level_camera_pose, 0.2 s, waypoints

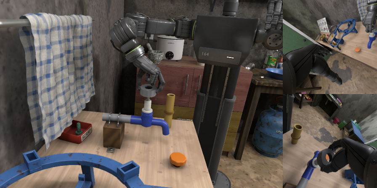R 42 237 665, 0 100 0, 98 0 -19, 50, tips 12 5 105, 21 67 105, 6 68 105, -9 36 47, -18 35 42. L 393 9 659, 0 100 0, 49 0 87, 81, tips 13 10 103, 18 -89 104, 3 -89 105, -11 -90 102, -24 -88 86. Base. Camera 1315, 2 36 93, 100 -6 0
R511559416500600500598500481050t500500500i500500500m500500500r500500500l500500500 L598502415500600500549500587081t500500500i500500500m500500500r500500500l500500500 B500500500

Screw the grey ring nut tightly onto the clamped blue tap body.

R510559416500600500598500481035t502531495i498485498m499485497
